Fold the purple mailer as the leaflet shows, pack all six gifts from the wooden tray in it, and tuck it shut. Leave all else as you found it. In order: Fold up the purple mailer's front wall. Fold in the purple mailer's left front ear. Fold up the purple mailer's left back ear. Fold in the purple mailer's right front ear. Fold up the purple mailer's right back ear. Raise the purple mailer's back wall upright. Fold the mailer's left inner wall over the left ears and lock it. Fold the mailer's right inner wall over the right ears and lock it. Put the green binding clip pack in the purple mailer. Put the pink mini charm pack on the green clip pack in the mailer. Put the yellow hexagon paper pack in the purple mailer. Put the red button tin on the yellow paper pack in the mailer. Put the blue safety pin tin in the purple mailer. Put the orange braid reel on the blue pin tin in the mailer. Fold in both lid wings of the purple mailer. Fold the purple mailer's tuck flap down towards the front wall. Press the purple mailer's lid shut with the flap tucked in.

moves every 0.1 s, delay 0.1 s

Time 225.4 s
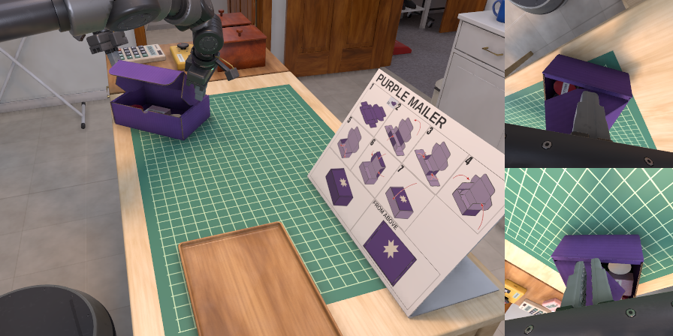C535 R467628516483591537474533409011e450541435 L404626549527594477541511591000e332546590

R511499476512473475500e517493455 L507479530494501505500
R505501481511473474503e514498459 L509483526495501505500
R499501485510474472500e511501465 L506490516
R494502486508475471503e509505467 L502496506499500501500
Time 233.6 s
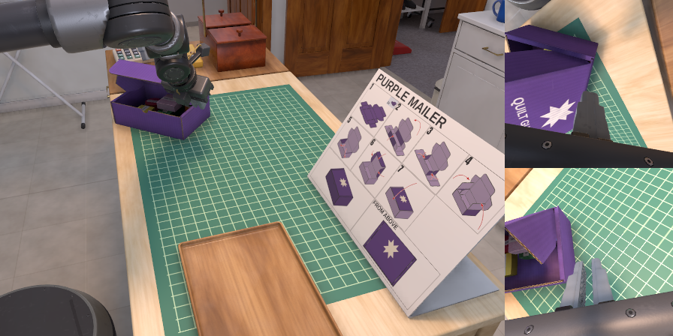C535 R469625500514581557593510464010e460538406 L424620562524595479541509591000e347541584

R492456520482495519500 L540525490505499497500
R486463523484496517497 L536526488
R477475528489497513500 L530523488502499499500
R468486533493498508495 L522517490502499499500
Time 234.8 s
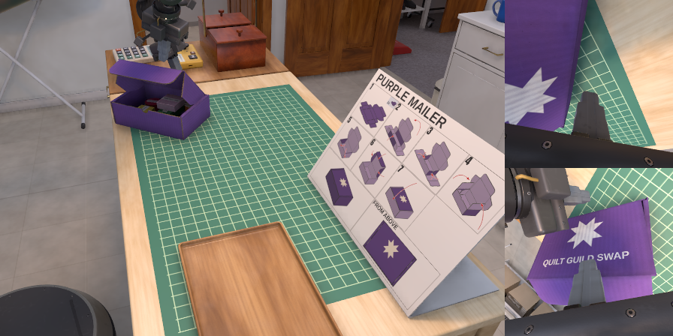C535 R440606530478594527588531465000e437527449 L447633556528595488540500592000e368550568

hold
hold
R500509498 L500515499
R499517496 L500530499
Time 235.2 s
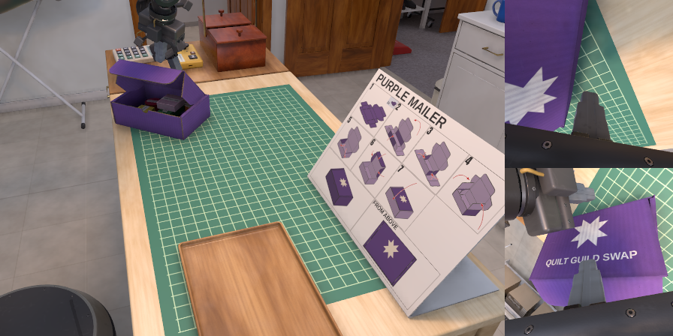C535 R438607530478594528588531465000e437527449 L447633556528595488540500592000e368550568

R498521492499500501500 L499537498e503522496
R496518489497499501500 L500530498e502516496
R495518487496499501500 L498519493e500509498
R495514490497500501500 L496509490
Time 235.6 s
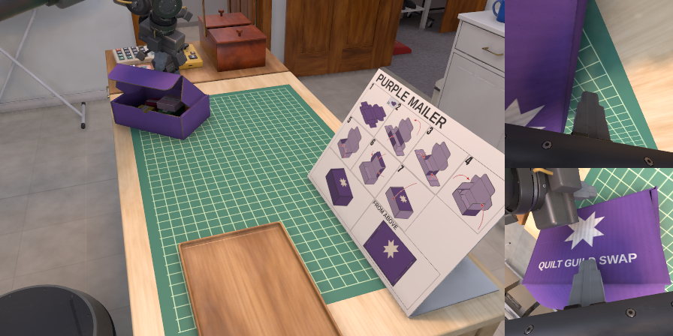C535 R438614527477594526588531465000e439531448 L447646555528595488540500592000e369557567

R497502496497500501500
R498490502497499501500 L498501497
R495485498496499502500
R488487488495499503500
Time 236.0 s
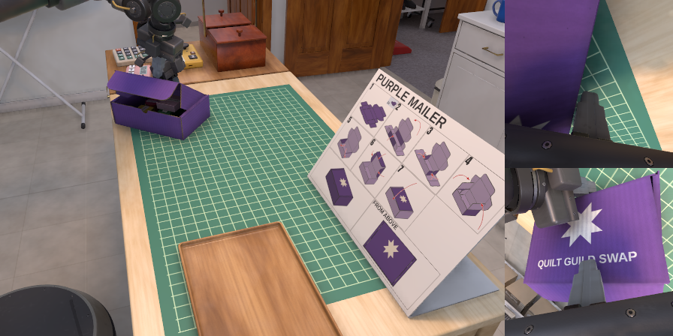C535 R436615525476595522588531464000e438532449 L446648553528595488540500592000e369558567

R481491475492499504500
R477496467490498504500
R475503464490498504500e504492492
R476511466490498505500e505497492
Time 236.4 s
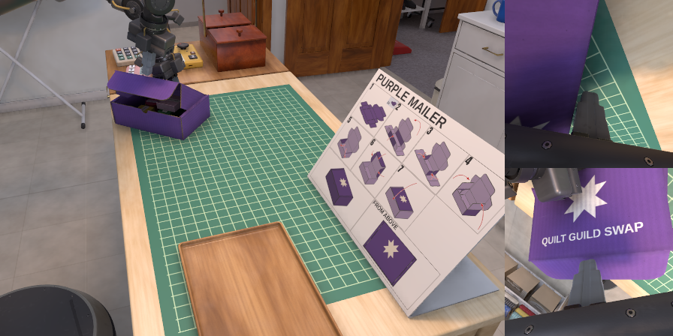C535 R430612517471595512587531462000e439527447 L446648553528595488540500592000e369558567

R480520472491498505500e504507498
R485525479492499504500
R491527487493499503500
R495525493495499502500
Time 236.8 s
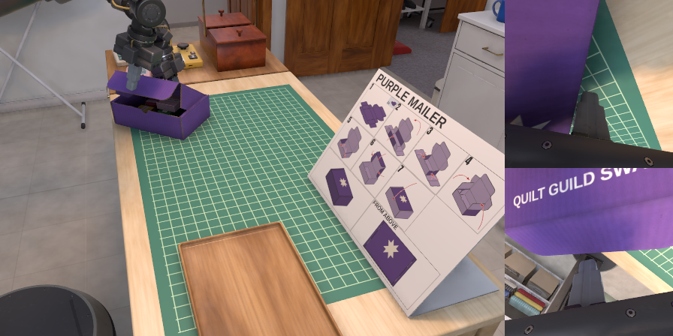C535 R422619505466594499586531460000e441529446 L445648553528595488540500592000e369558567

R498516498
hold
R500501500
hold
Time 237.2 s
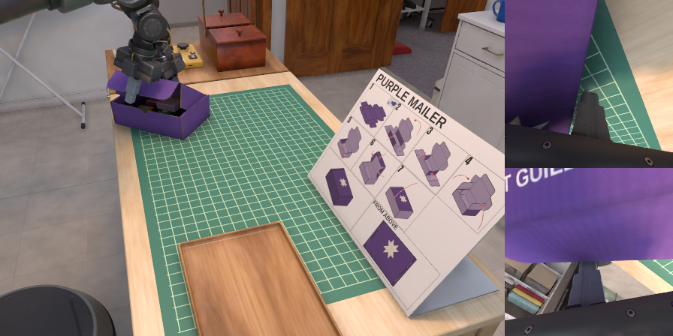C535 R421626504464593495586531460000e440534448 L446648553528595488540500592000e369558567

hold
R501500504501500498500
R503501509501500496500
R504506511502500495500
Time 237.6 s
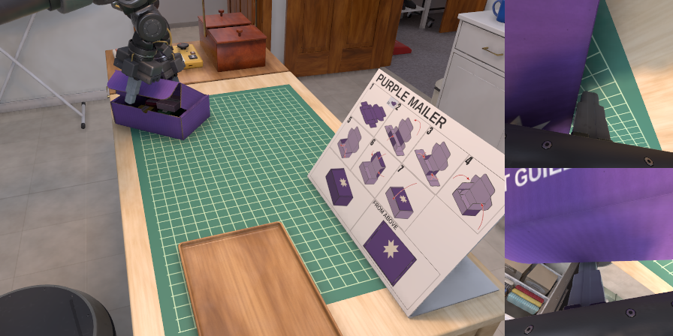C535 R421626504465594495586530460000e440534448 L446648553528595488540500592000e369558567

R505511511503500494500
R506514510505501493500
R506513512507501492500
R507512513508501491500
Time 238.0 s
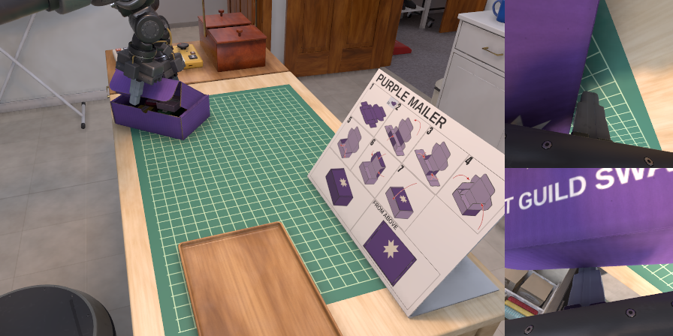C535 R423629509473596499589525461000e438535451 L446648553528595488540500592000e369558567

R507510514508501491500
R506508513508501492500
R505506512508501494500
R503503508
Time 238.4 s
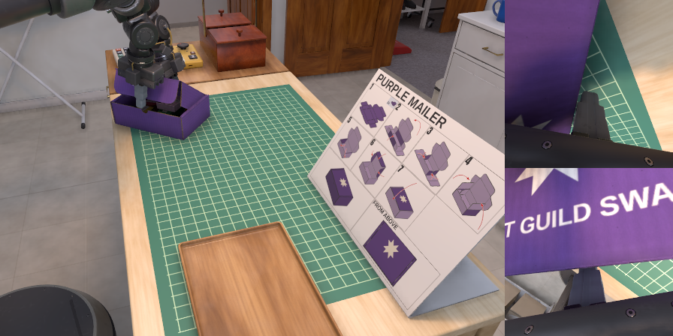C535 R425634514484598510591518462000e439537450 L446648553528595488540500592000e369558567

hold
R501500501501500499500
L500501500
hold
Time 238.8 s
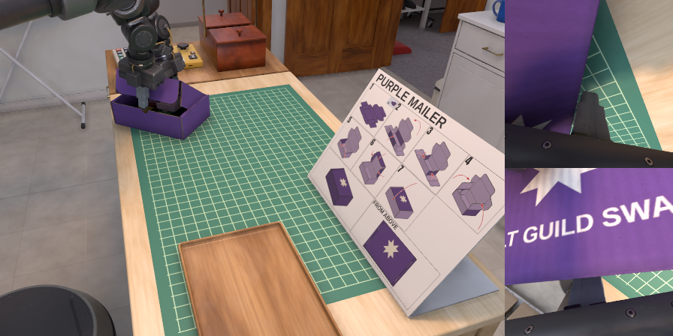C535 R426635516487598515591518462000e439538450 L445648553528595488540500592000e369558567

hold
R501500500 L500503500
R502501499501500500500 L500506500
R502501499502500499500 L500509500
R502501500503501499500 L500511501
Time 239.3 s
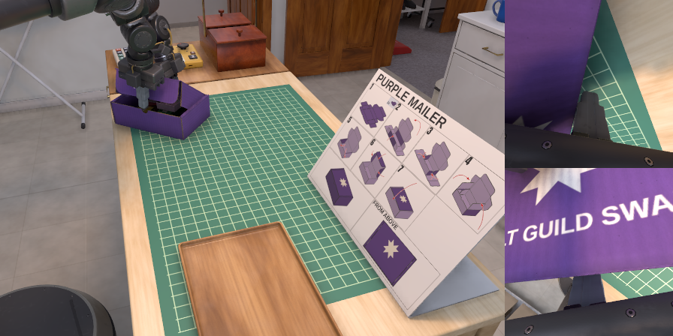C535 R426635515488598516591518463000e440538449 L445648553528595487540501592000e369559566

R501501501503501499500 L501513501
R501500500 L501514501
R500500499502500499500 L501515501
R500500499503500499500 L501516501
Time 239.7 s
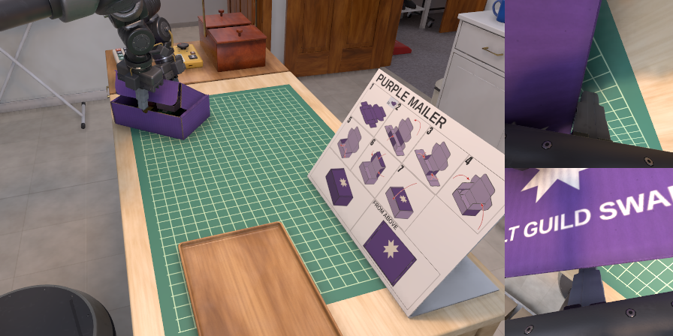C535 R426635515489598519591517463000e441538447 L445650552526595486540502592000e370560565

R500500498 L501516501
R500499498 L501515501
R500499499 L501514501
R501499500
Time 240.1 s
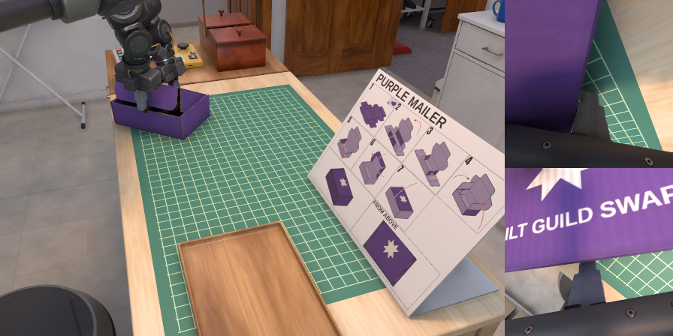C535 R425635513490597521591517463000e443538445 L445651552526596486540503592000e370561565

R501500500 L501509501502500497500
L501509501
hold
hold
hold
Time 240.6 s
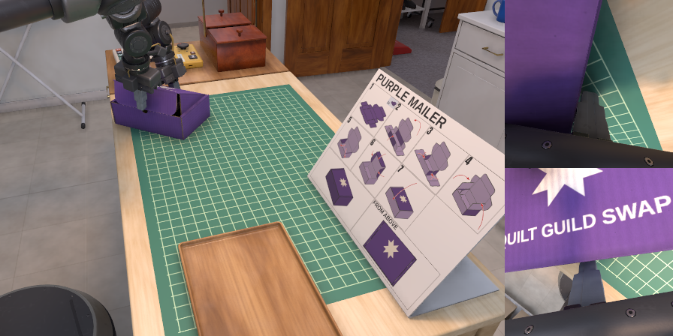C535 R426635513490597521591518463000e443538445 L445652552526595486540503592000e370562565

hold
R501502501
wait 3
R503501503501500500500
R504501504502500499500
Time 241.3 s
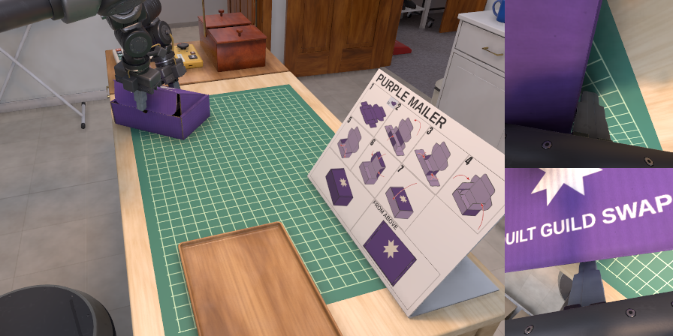C535 R426635513490597521591518463000e443538445 L445652552526595486540503592000e370562565

R505501506
R504502507502501499500
hold
hold
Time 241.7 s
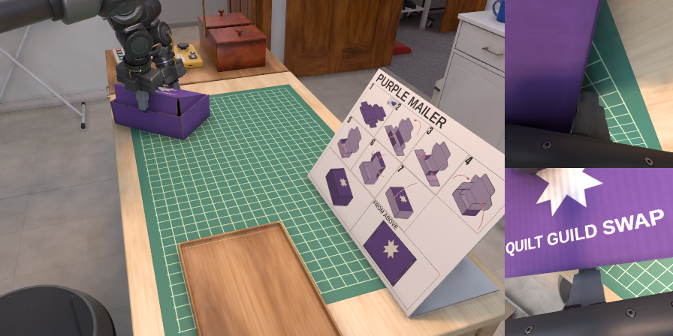C535 R427636514491597523591517463000e443538445 L445653553526595486540502592000e370562565

hold
hold
hold
R498498495
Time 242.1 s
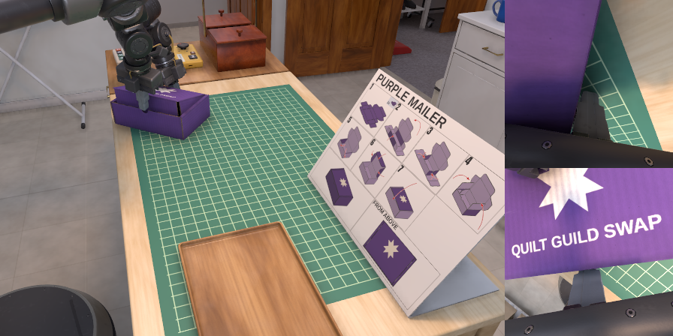C535 R427636514491597524591517463000e444539445 L445653553527595487540502592000e370562565

R496494489
R495484488501500500500
R497477492501500499500
R499475499501500499500
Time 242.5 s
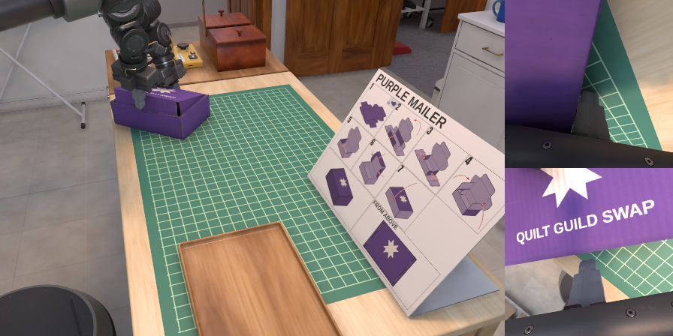C535 R425631511491597525591518463000e445536441 L445653553527595487540502592000e370562565

R502478506501500499500
R506485516500500499500
R511493524499500498500
R510502523
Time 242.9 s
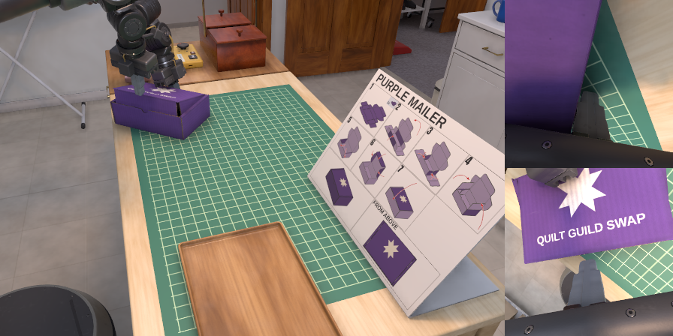C535 R426623514493596526591516463000e444530441 L445653553527595487540502592000e370562565

R507509517499500498500
R504515508
R502517503
R501518500
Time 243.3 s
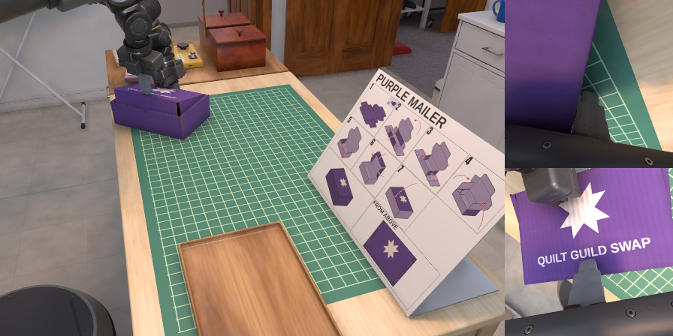C535 R429627520495597524592514463000e440533447 L445653553527595487540501592000e370562565

R500516499
R500515499
R500514498
R500514499e500506501
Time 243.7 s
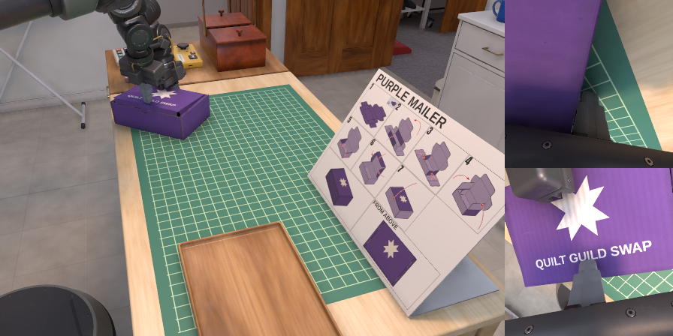C535 R429633520495597524592514463000e441537448 L445654553528595488540500592000e370563565

R500512498
R500508499
hold
hold
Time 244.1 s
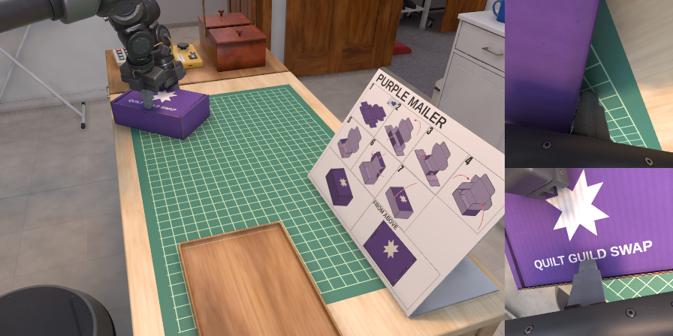C535 R429637520496597525592514463000e441539449 L445654553528595488540500592000e369563566

R499501499
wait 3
L500498501
L502492506
R500498499 L502483512500500500510
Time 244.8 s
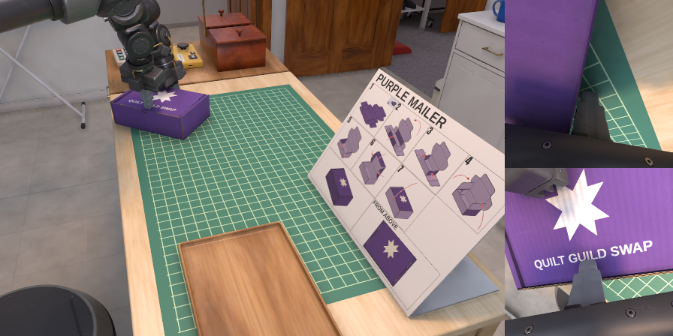C535 R429637520496597525592514463000e441539449 L445654553528595488540500592000e369563566

R501485499 L498472513500500500507
R503470499500500501514 L492464511500500500512
R510462495500502501500 L486456508
R519463489499503502539 L480453509500500501525e480467521
